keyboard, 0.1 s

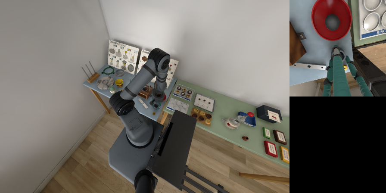R 110 818 451, 0 100 0, 100 0 2, 54. Camera 847, 0 83 56, 100 0 0

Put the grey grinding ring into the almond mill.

> r16 x10
